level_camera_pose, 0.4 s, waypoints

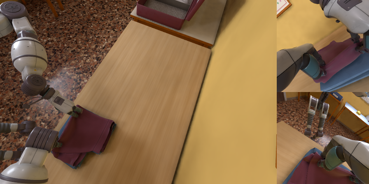R -391 797 51, 20 98 -9, -89 22 40, 3, tips 26 39 155, 30 63 155, 9 62 155. L -319 797 205, 21 97 -9, -89 23 39, 3, tips 18 -39 154, 30 -63 155, 3 -62 155. Base. Camera 1699, 5 91 40, 100 -5 0
R402699263520598491411522540003t500500500i500500500m500500500 L420699301521597491411523539003t500500500i500500500m500500500 B500500500

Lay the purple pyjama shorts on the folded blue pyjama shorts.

R401701263519598491411521540000t500543482i498473487m499488493 L419701302520598491411522539000t508458483i499526487m504513493
